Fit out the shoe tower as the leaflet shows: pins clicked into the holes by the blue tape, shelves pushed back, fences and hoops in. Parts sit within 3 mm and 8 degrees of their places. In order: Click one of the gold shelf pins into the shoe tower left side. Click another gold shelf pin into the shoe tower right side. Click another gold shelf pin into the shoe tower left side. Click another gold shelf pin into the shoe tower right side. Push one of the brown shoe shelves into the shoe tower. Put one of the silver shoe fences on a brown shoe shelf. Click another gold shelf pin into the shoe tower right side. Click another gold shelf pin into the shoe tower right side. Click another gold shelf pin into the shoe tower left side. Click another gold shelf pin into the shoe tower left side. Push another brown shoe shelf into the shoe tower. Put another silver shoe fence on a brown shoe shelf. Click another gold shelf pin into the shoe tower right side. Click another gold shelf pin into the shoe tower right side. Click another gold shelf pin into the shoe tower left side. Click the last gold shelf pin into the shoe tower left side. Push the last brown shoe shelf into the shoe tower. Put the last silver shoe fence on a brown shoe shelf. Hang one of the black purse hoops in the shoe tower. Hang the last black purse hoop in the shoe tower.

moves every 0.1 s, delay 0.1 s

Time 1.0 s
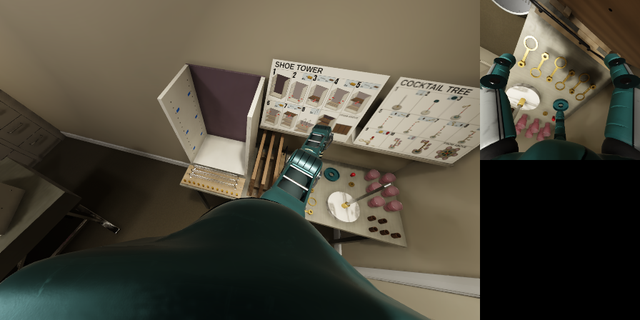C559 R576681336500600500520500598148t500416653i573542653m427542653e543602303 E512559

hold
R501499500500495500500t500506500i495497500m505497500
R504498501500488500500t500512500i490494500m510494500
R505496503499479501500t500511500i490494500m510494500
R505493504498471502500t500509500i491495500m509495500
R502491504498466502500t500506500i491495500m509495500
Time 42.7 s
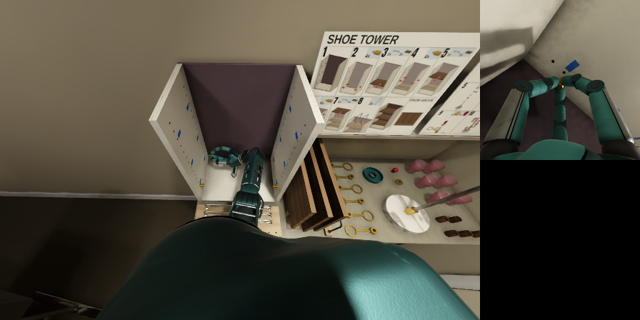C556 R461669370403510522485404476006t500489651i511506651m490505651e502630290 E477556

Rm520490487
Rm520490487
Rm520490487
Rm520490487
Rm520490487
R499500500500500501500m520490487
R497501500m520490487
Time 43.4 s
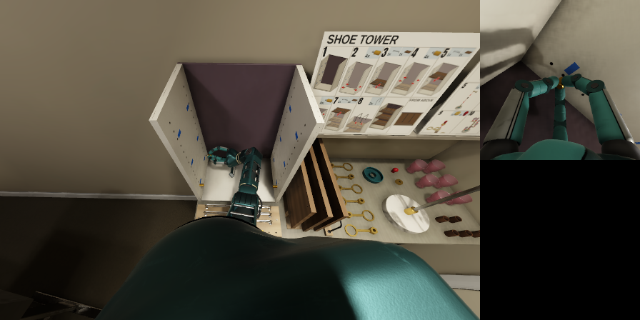C556 R460669370403510523485404476006t500489651i511506651m490505651e501630290 E477556

R495500500500500501500m520490487
R494500500m520490487
R494500500m520490487
R494500499m520490487
Rm520490487
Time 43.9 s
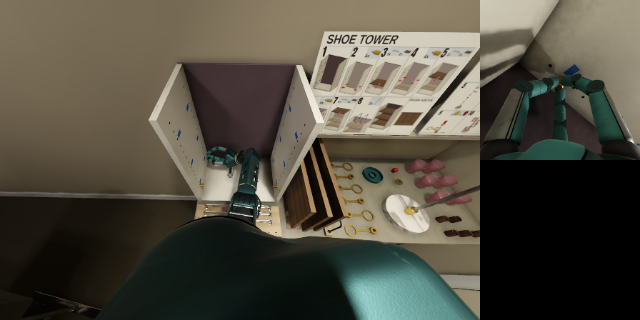C556 R457669370403509523486404476006t500489651i511506651m490506651e500630290 E477556

Rm520490487
R496500500m520490487
Rm520490487
Rt500517491i477487483m523489484
R492500499t500526483i467481470m534482471
R487501499t500529480i464479466m536481467
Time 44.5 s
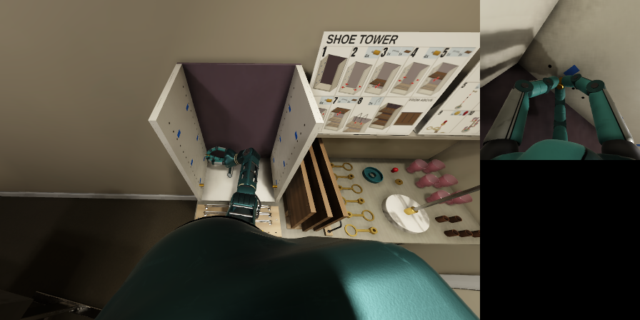C556 R457669370403509523486404476006t500489651i510506651m491505651e500631290 E477556

R483501498m536481466
R479501498m536481467
R482501497t500529479i465480468m536479466
R484501498
R491500499
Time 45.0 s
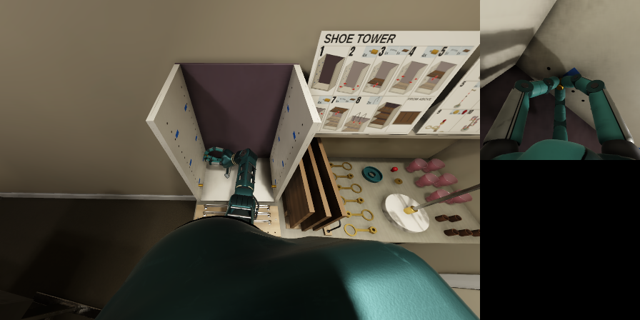C556 R453669370403508524486404476005t500490651i510506650m491505651e497632288 E477556

R499500499
R501500499
R500500499
hold
R500500499500500500500
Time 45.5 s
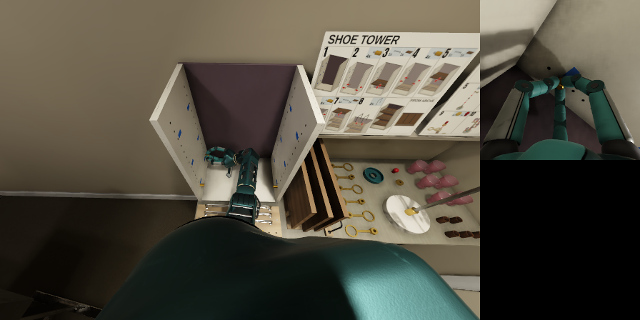C556 R456669370403509523486404476005t500490651i510506650m491505651e500631289 E477556

R500500500t500524484i470483476m530482474
R501500500t500510495i487493493m513492492
R503499501t500499500i499500500m500500501
R509499501t500499500i501500500m499500500
R516499500t500499499i501500499m499501499
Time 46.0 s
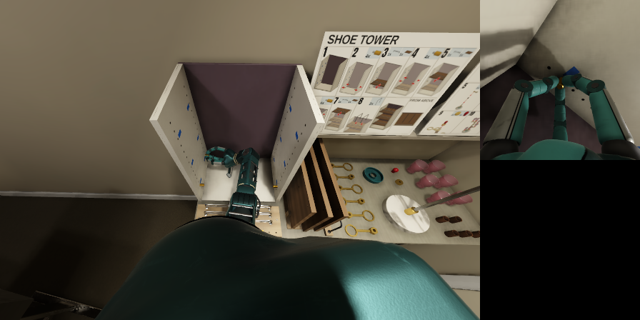C556 R457669370403509523486404476008t500488652i512507652m489506652e500630290 E477556

R522500499t500499499i500500499m499501499
R524500498501501498500i500500499
R528500493504503493500t500497501i501501501m497502501
R532500487506505487500t500496501i502501501m497502501
R532500479508507482500t500496501i502501501
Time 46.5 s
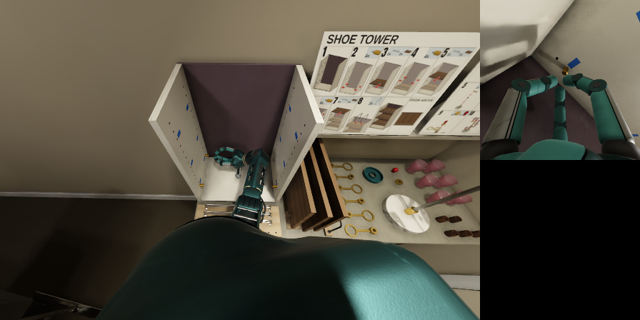C556 R470669368405515526478406473012t500486651i513507651m487507652e504632287 E477556

R529499474511508479500i502501501m498501501
R530497467513508477500t500499501
R533495460513509476500
R535493453513509475500
R536492448513508475500
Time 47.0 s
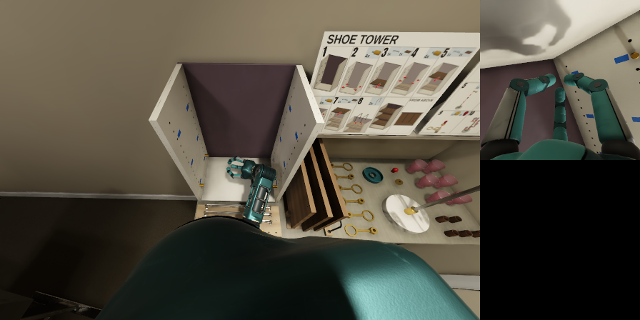C556 R490668348427547549434435462017t500482652i515508652m485509653e497645254 E477556

R536492446512507475500
R534493445511508475500
R532493445509509475500
R531494444507510475500
R529497443504511474500
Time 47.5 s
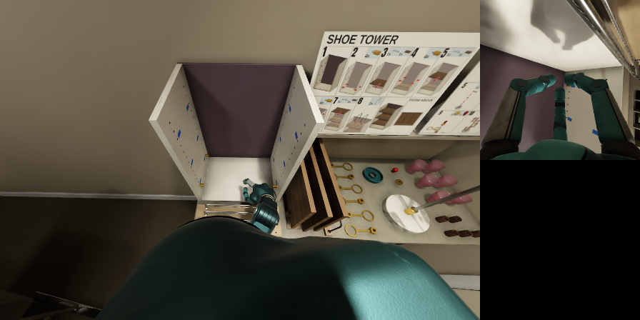C556 R508665322459562567409476466017t500483653i515508652m485509653e484644227 E477556

R526499442501512473500
R523503442496512473500
R519508444491511475500
R512515452485507482500
R506520461479503491500
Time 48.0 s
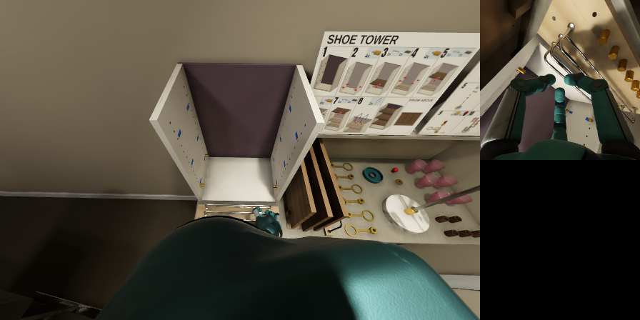C556 R522667291505576565403519485017t500483653i515508652m485509653e458629205 E477556

R502522474476500499500
R499521485477499504500
R498520493484499505500
R498520498492500503500
R498520500
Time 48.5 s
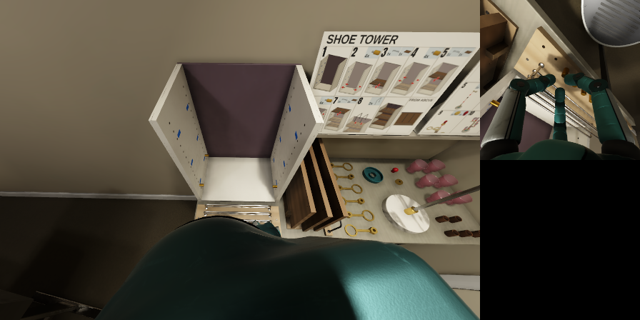C556 R521678280504593535403512479018t500483653i515509652m485509653e465631201 E477556

R499518500
R500511499
R500504500
hold
Ri502501501
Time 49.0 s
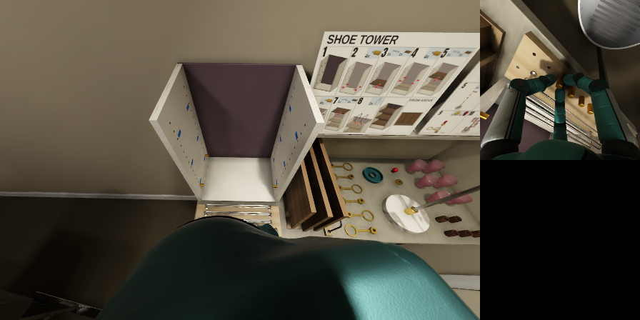C556 R521684280504594534403512479017t500483653i514508652m485509653e467631200 E477556

Rt500502500i500500501m502499500
Rt500505500i497498501m505497500
Rt500505500
Rt500505500i496498500m505497500
Rt500502499i498499499m503498498
Rt500508495i490494494m511493493
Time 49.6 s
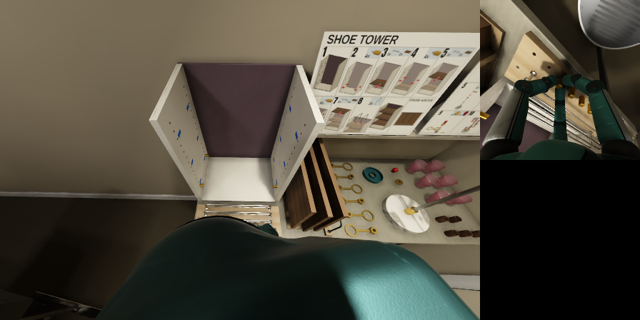C556 R521684280504594534403512479009t500487653i511507653m489507654e467631200 E477556

Rt500514491i482490488m518489487
Rt500512494i485491491m515491491
R500499500
R500492500i486492492
R500485501
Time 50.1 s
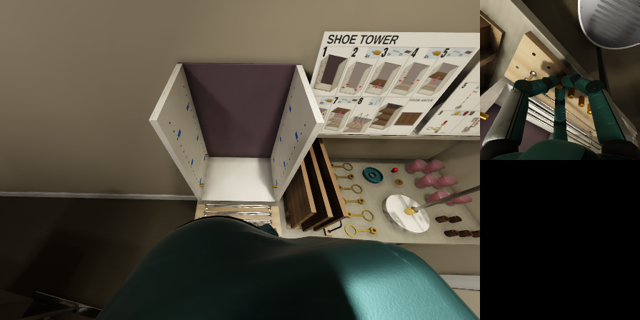C556 R521684280504594534403512479007t500488652i510506652m490506652e467631200 E477556

R501483501
R502484500499500500500
R508489501497499500500
R516495503494498500500
R522498503487495499500
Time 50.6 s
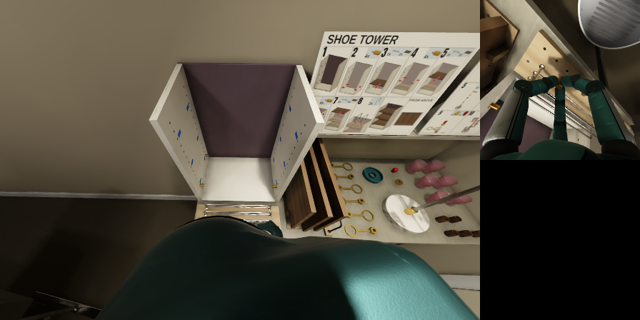C556 R524677280504595532403511477007t500488652i510506652m490506652e466633204 E477556

R524496503480493497500
R521488507478491494500
R514481513478490491500
R505478522481489486500
R498479533484488483500
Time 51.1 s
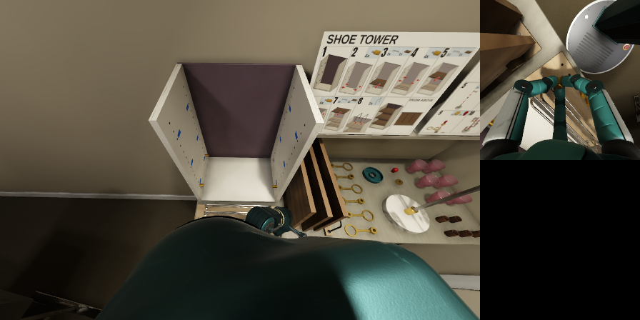C556 R534671284513599497409511459007t500488652i510506652m490506652e482643223 E477556

R492484546489488480500
R488490556493487479500
R486496560496486478500t500512494i486491491m515491490
R485501561499487478500t500514493i484490489m517490489
R485504562501487478500t500515492i482489488m519489487
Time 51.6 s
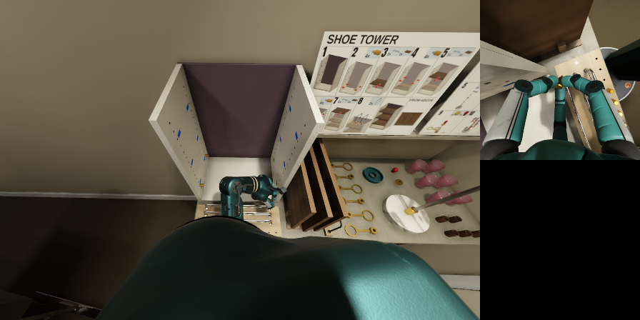C556 R530664311552585489431534436007t500488652i510506652m490506652e492646243 E477556

R486506563501486478500t500516491i481488486m520488486
R488507562501486478500
R489508561501487477500i481489487
R491508556501487478500
R493508551500488479500
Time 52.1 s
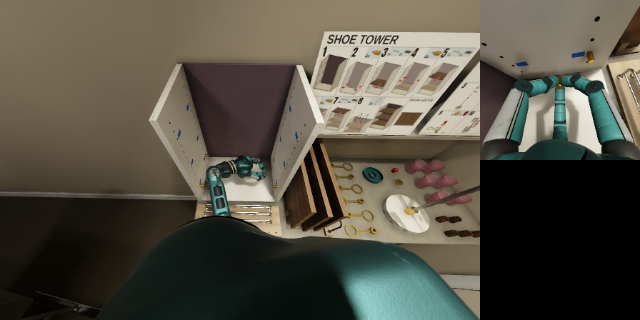C556 R524666345584555506468557424006t500488652i510506651m490506652e487643262 E477556

R497508543499490480500
R499507536499492481500
R504506527498494484500
R509504520498496487500
R516503512498497491500t500514492i484490489m518489488
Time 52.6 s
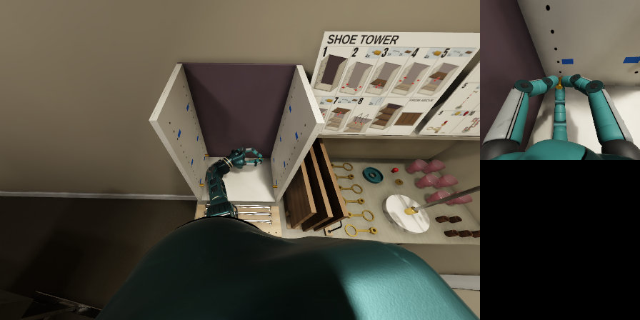C556 R523668365596523518501560420006t500488652i510506651m490506652e482635282 E477556

R522502507498498494500t500511494i487492492m514491491
R523501502i487492492
R519500500i487492492m514491491
R510501499i487492492
R503501500
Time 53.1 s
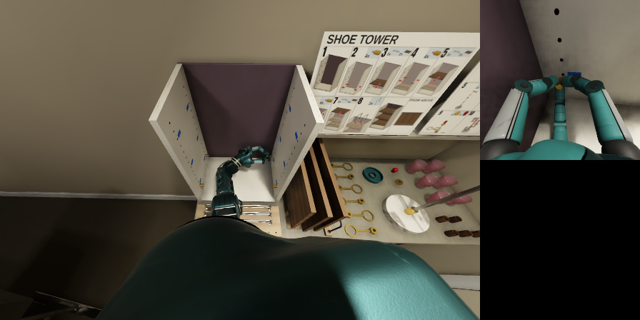C556 R533668368597516520507558419006t500488652i510506651m490506652e486631289 E477556

R500500500
hold
hold
R502500499500500499500
R503501499500501498500
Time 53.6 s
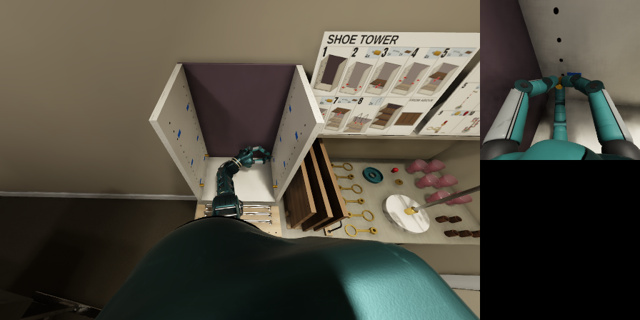C556 R533669368597516520508558419006t500488652i510506652m490506652e486631289 E477556

R504501500
R505500500
R506500500
R506500499t500512494i486491491m515491491
R506500499t500514493i484490490m517489489
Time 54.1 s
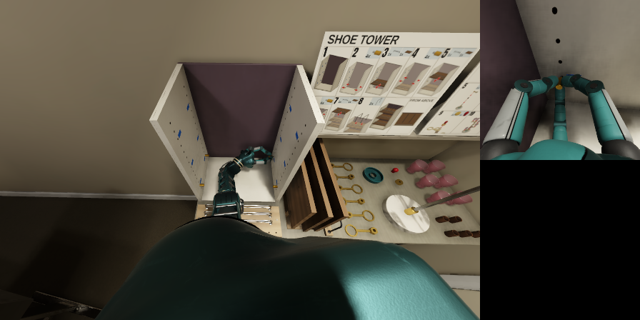C556 R536669368597514520508558419006t500488652i510506651m490506652e487630290 E477556

R506500499t500515492i482489488m519488487
Rt500516491i481488487m520488486
Ri482488487
R506500499t500519489i478486484m523486483
R510501498t500528480i467480470m534480469
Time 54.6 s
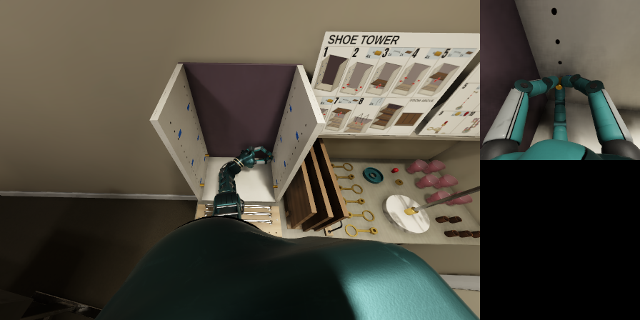C556 R536669368597514520508558419006t500488652i509505651m490506652e488631290 E477556

R515501497t500530478i466479467m535479466
R519502496i466480467m536479466
R522502496m536479466
R521502496
R517501496
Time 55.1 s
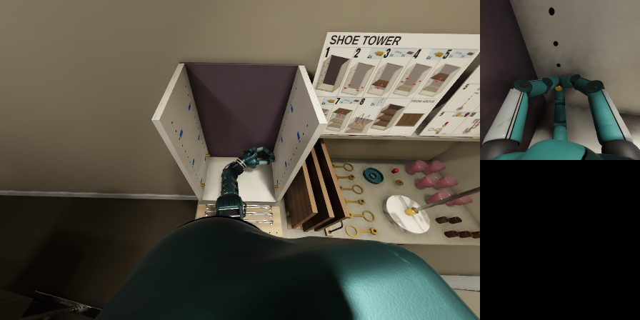C556 R540669368597514521509558419004t500489651i508505650m491505651e491632288 E477556

R509501498
R501501499
R500501499
R501501499
R501501499
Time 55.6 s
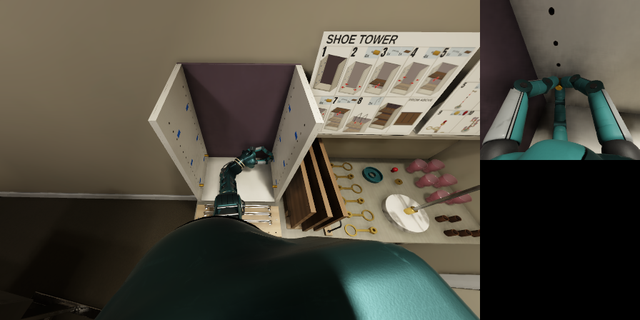C556 R537669368597514520508558419004t500489651i509505650m491505651e487631289 E477556

hold
R501501499
hold
hold
R500500500t500523485i472484477m529483476
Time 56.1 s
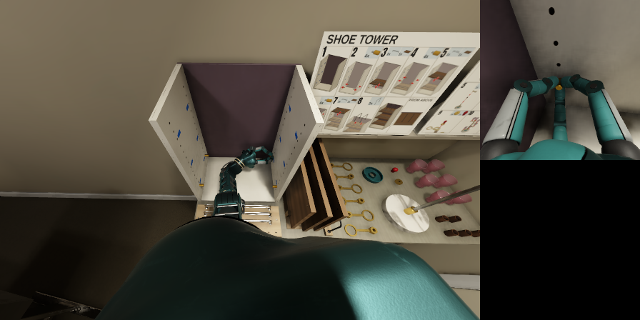C556 R537669368597514520508558419005t500489651i509505650m491505651e488630290 E477556

R498500500t500508496i489494494m511494494
R492500500t500499500i501500500m500500501
R485500501t500499500m499500500
R477499501t500499499i501500499m499501499
R474499500502500502500i500500499
R475499496506501507500t500499500i502501500m497502500
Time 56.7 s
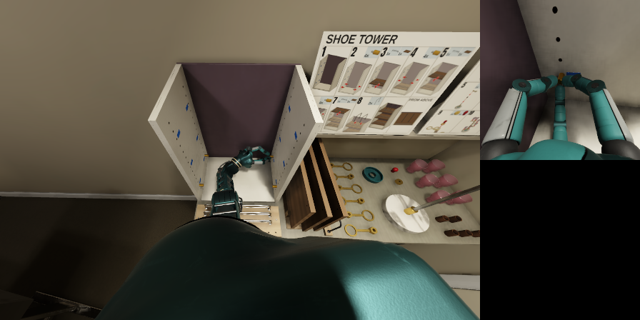C556 R532669368597515520508558419008t500487651i510506651m490506652e484629292 E477556

R478498494510502513500t500498501i503502501m496502501
R486496493513504520500t500497502i504502502
R494493494513507526500
R494492494513510530500t500498501
R490490494513512531500m499501500
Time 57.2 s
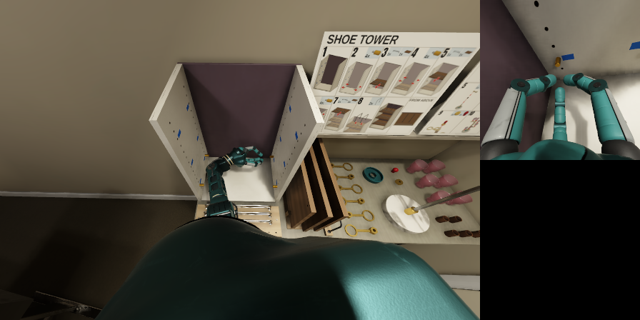C556 R522668365590539518483571431016t500483652i514508652m486508652e482635283 E477556

R487490493513515531500
R486489493512517531500
R484489493511518531500
R483489493509519531500
R483488493508519530500
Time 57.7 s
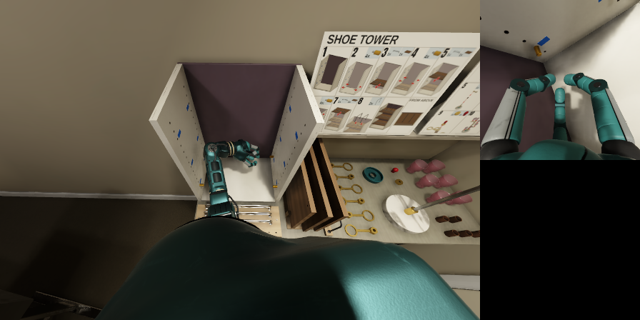C556 R515664361558581512428557460018t500483653i515508652m485509652e483634283 E477556

R483488494506518527500
R486490495504515521500
R490493497502510515500
R496496499501505507500
R499499499500502502500
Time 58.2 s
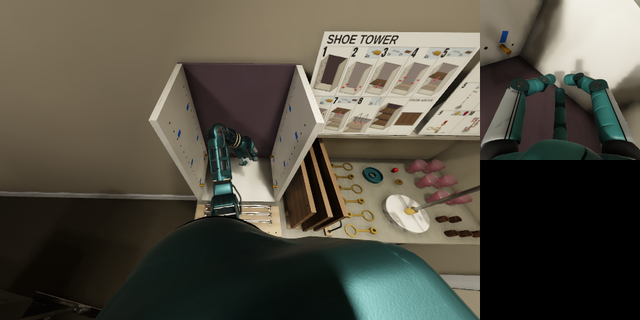C556 R505659358521597510403522490018t500483653i515508652m485509652e485631290 E477556

R500500500
hold
hold
hold
B497500500
B489500500
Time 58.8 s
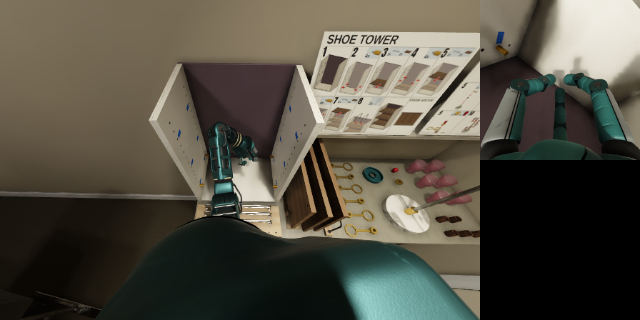C556 R505659358519598510402520492018t500483653i515508652m485509652e485630290 E477556

B477500500
B465500500
B455500500
B446500500
B440500500
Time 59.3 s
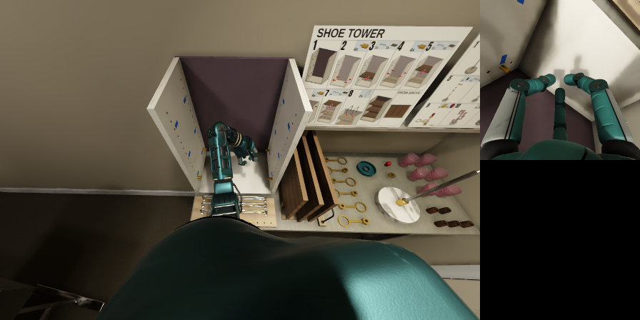C556 R505659358519598509402520492018t500483653i515508652m485509652e486630290 E477556

B437500500
B436500500
B436500500
B440500500
B446500500
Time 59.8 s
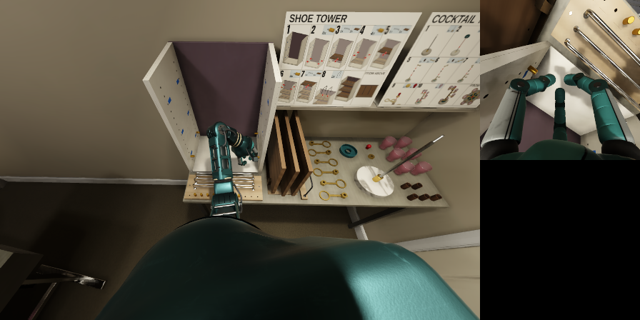C556 R505659358519598510402520492018t500483653i515508652m485509652e487630288 E477556

B453500500
B463500500
B474500500
B486500500
hold
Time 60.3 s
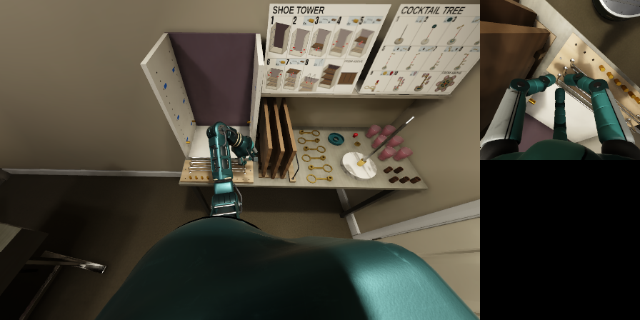C556 R505658358519598510402520492018t500483653i515508652m485509652e485630291 E477556

hold
hold
hold
hold
R502489500502500500500t500497500i503502500m498501500
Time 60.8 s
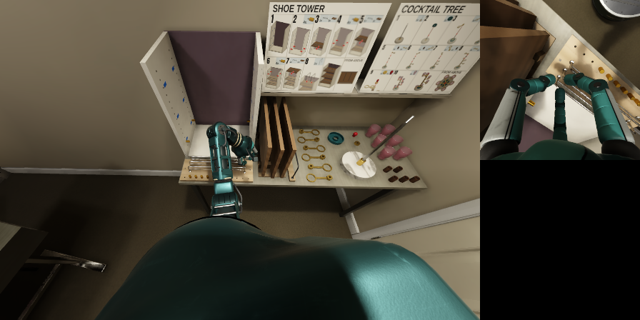C556 R505659358519598510402520492018t500483653i515508652m485509652e486630290 E477556

R504478503503499500500t500492500i508504500m493504500
R508465505505499500500t500489500i510506500m490506500
R512453506508499501500
R517445506509499502500
R521441507509499502500
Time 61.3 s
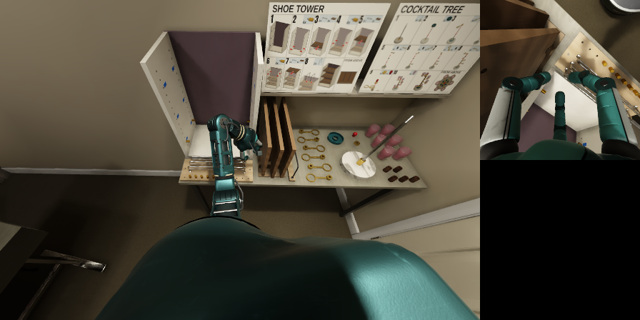C556 R509644360518597518402520492038t500472653i523513652m476514652e487628293 E477556

R527443509509499502500
R532445512510500503500
R536449514509501504500
R538451517508501505500
R540455523507501506500
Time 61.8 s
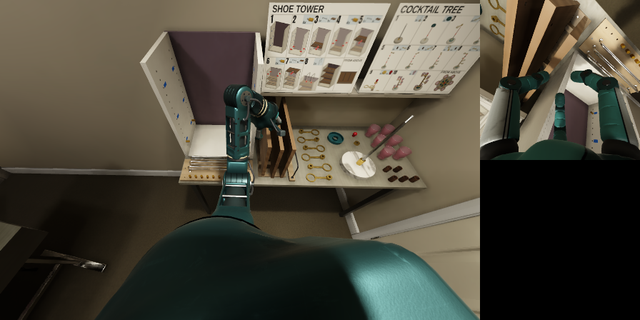C556 R524614366513593535401516495041t500471653i525514652m474515652e497616306 E477556

R540460527506501507500
R538469530506501507500
R534480531505501507500
R528495528504501507500
R522508524503501506500
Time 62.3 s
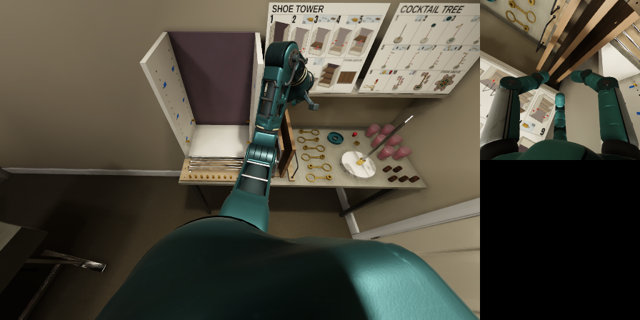C556 R544595381502590544400503498041t500471653i525514652m474515652e514595316 E477556

R517524520502501504500
R514537517502501503500
R509548512501501503500
R505552508501500502500
R502546504
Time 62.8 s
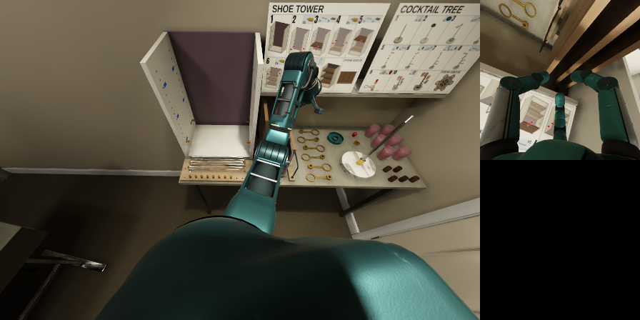C556 R553611391494588547400494499041t500471653i525514652m474515652e520598313 E477556

R500536501
R499531500
R499530500
R500529500
R500529500
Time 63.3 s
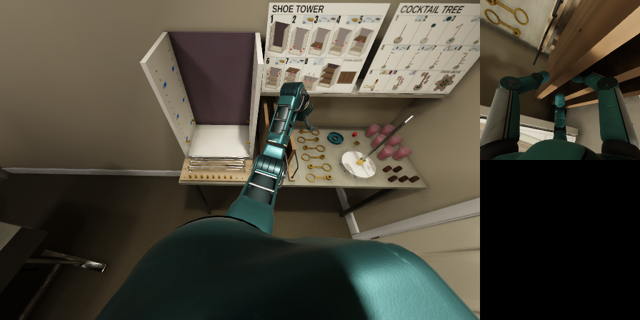C556 R554630392494588547400494499041t500471653i525514652m474515652e518607309 E477556

R500525500
R500521499
R500512500
hold
hold
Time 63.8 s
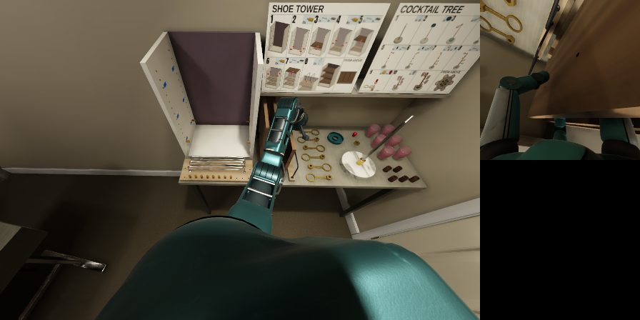C556 R554641392494588547400494499041t500471653i525514652m474515652e517610306 E477556

hold
R498499500t500505500i496498500m504498500
R497500500
Rt500505500i496498500
Rt500505500i496497500m504498500
Rt500505500i496497500m504498500
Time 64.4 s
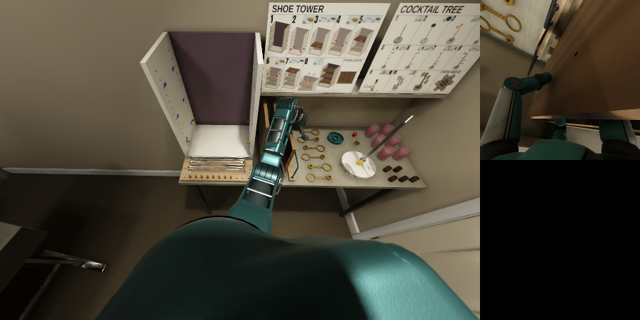C556 R553641392494588547400494499033t500476653i522513652m478513652e517610306 E477556

Rt500505500i496497500m504498500
Rt500501500i495497500m504498500
Ri495497500m504498501
Ri495497499m504498500
Ri494497499m505497500
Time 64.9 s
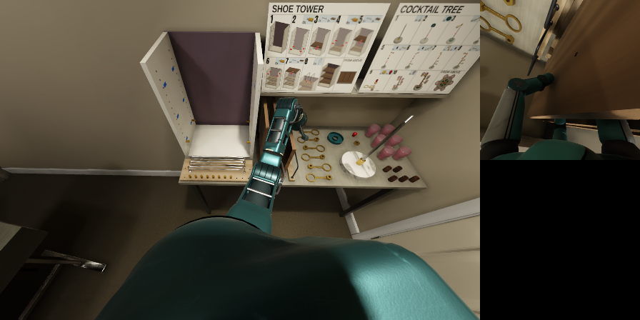C556 R553641392494588547400494499024t500479653i517510653m482510653e517610306 E477556

Ri494497499m506497499
Rm501500499
Ri494497499
Ri494497499
Ri494496499
Ri493496499
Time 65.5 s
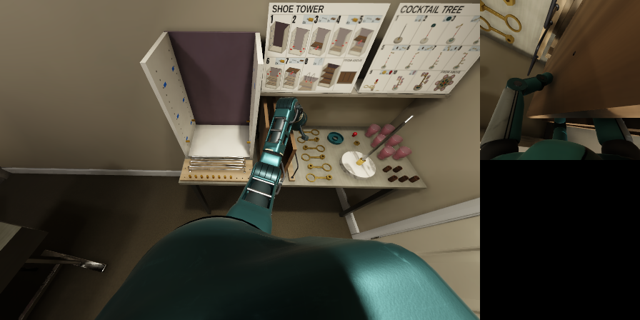C556 R553641392494588547400494499019t500478654i512507654m485508652e517610306 E477556

Ri492496498
Rt500510496i488493493m507496496
Rt500523488i473485479m523487485
Rt500535479i462478462m534480471
Rt500538475i461478458m531482471
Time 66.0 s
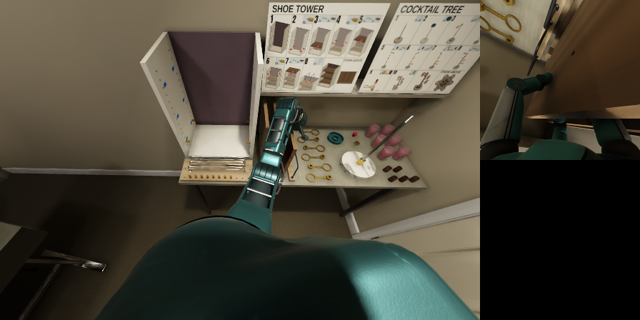C556 R553641392494588547400494499009t500477653i506504652m493504648e517610306 E477556

Ri465479463m527484476
hold
Ri466479464m526484476
hold
R500499500500500501500i466479464m526484476
Ri466479464m526484476
R500494500i467478464m526484476
R499486500i467478464m525483477
